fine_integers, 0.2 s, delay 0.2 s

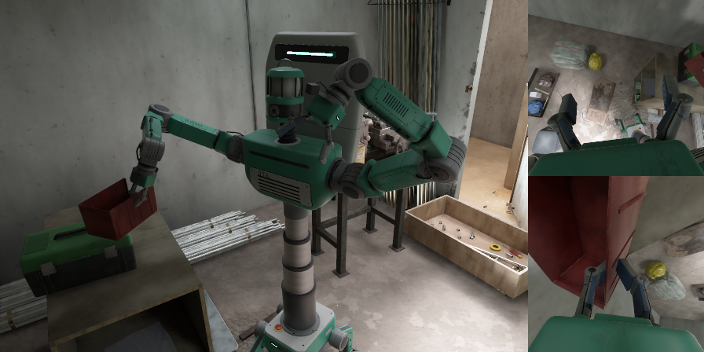R 529 -338 345, 37 -25 -89, -18 92 -34, 4. L 443 344 670, 70 -25 -67, -8 -96 28, 116. Base. Camera 1136 854 1007, -67 -61 -43, -65 76 -6
52879,-33798,34527,-3429,27353,-4300,390,44312,34410,66998,26308,476,10927,11600,0,0,0

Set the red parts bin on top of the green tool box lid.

48379,-43193,32555,-9239,25497,-3280,2,44258,34512,67001,26298,490,10947,11599,1,53,0
